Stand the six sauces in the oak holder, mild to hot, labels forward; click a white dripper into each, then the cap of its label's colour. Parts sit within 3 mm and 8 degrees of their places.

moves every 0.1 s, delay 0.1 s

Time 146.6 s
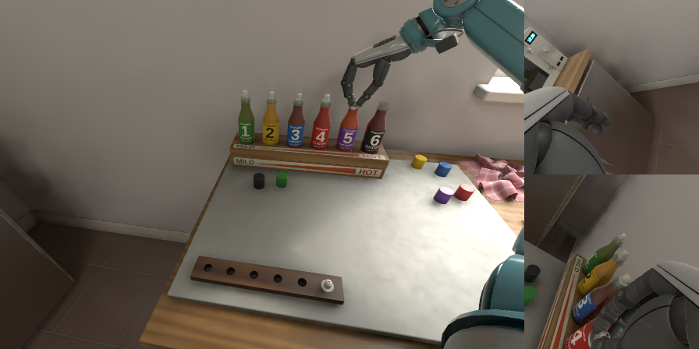C539 R555551383491599504413490549003t515537624i524554625m506556625e605535311 L378533225500600500558500419096t515512623i521394624m504394625e387535154 E464539

R512495530501513499500
R507502518501509499500
R503504508
hold
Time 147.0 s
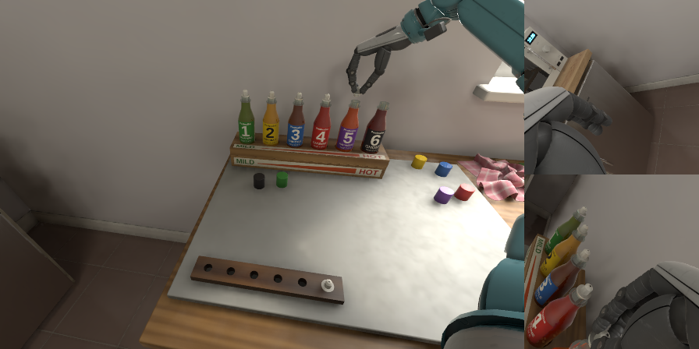C539 R560549394492600506423490563003t515537624i524554625m506556625e600530314 L379532225500600500558500419096t515512623i521394624m504394625e387535154 E464539

hold
hold
R499503499
R499506499
R500508499
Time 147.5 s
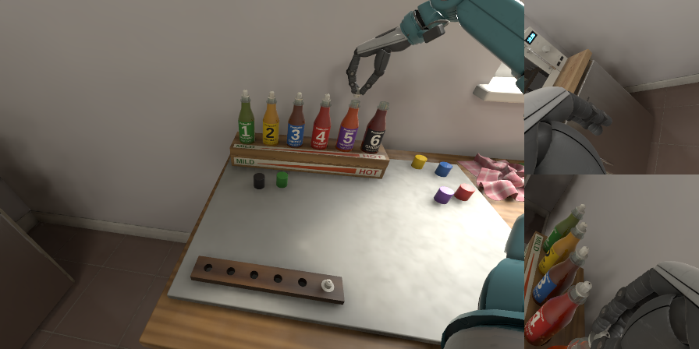C539 R560550394492599506423490563003t515537624i524554625m506556625e601530314 L379532225500600500558500419096t515512623i521394624m504394625e387535154 E464539

R500508499
R500507500
R500506500
R500504500
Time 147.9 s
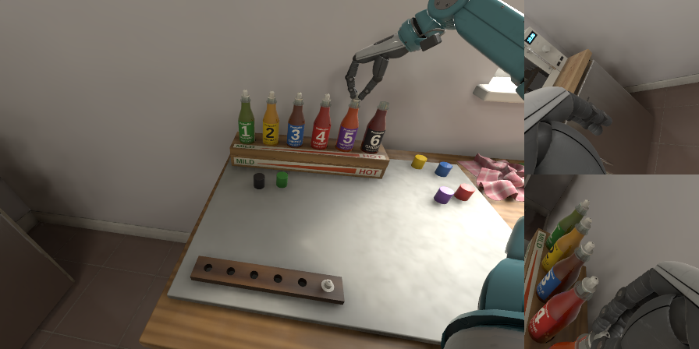C539 R560553394492600506423490563003t515537624i524554625m506556625e602532314 L379532225500600500558500419096t515512623i521394624m504394625e386535154 E464539

R500502500
hold
hold
R500504500
R500508500
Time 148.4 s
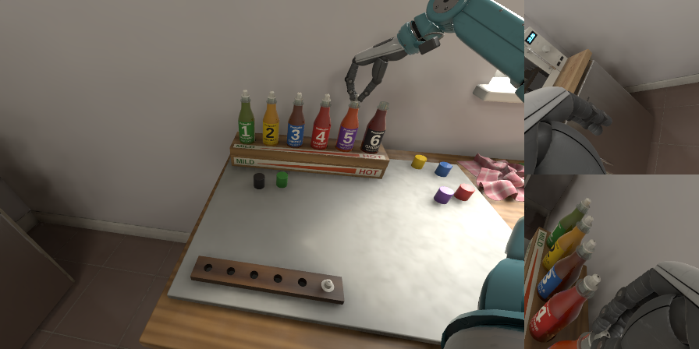C539 R560554394492599506423490563003t515537624i524554625m506556625e602532314 L379533225500600500558500419096t515512623i521394624m504394625e386535154 E464539

R500512500
R501517500
R502519501
R502520501
